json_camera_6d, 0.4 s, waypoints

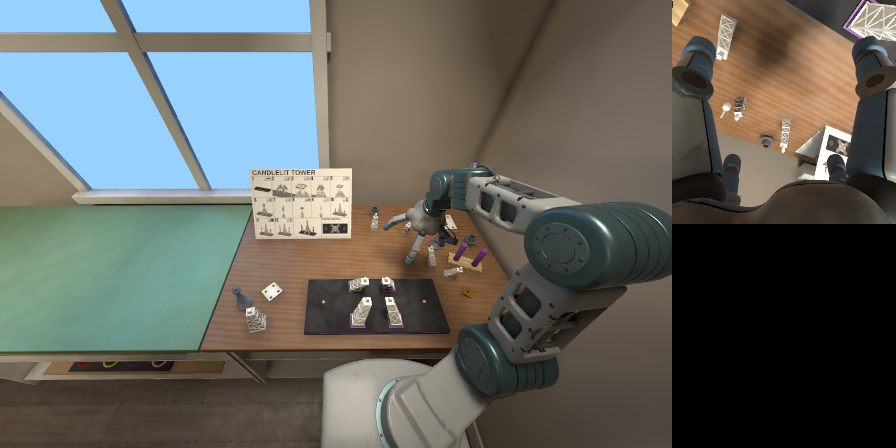R 261 36 751, -3 49 87, -95 -29 13, 160, tips 0 -94 158, 94 0 158, 0 93 157, -93 0 157. Base. Head 0 45. Camera 753, 0 -71 -71
{"arm": {"position": [0.261, 0.036, 0.751], "rotation": [-0.314, 0.821, -0.476, -0.949, -0.286, 0.133], "gripper": 0.160, "thumb": [0.000, -0.094, 0.158], "index": [0.094, 0.000, 0.158], "middle": [0.000, 0.093, 0.157], "ring": [-0.093, 0.000, 0.157]}, "base": [0.000, 0.000, 0.000], "head": [0.001, 0.788]}

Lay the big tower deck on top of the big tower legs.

{"arm": {"position": [0.355, -0.032, 0.841], "rotation": [-0.471, 0.817, -0.332, -0.882, -0.442, 0.162], "gripper": 0.160, "thumb": [0.000, -0.094, 0.158], "index": [0.094, 0.000, 0.158], "middle": [0.000, 0.093, 0.157], "ring": [-0.093, 0.000, 0.157]}, "base": [0.000, 0.000, 0.000], "head": [0.001, 0.789]}
